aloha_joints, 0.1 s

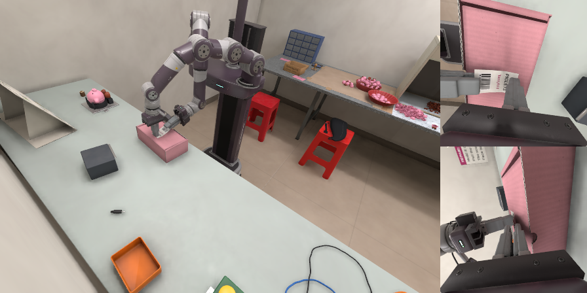R joints -46 37 73 63 52 -68 -96, 479 10 101, 95 -7 -30, -30 2 -95, 9. L joints -21 65 6 63 0 46 -73, 551 5 92, 0 0 -100, 100 -7 0, 0. Torso joints 771. Base. Camera 1021 692 739, -64 -41 -66, -62 78 12
[-0.361, 1.140, 0.099, 1.102, -0.008, 0.800, -1.274, 0.00, -0.805, 0.648, 1.281, 1.098, 0.915, -1.193, -1.667, 0.09, 0.771, 0.000, 0.000, 0.000]

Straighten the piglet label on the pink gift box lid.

[-0.362, 1.149, 0.099, 1.096, -0.011, 0.800, -1.270, 0.00, -0.848, 0.601, 1.300, 1.145, 0.953, -1.208, -1.654, 0.10, 0.771, 0.000, 0.000, 0.000]
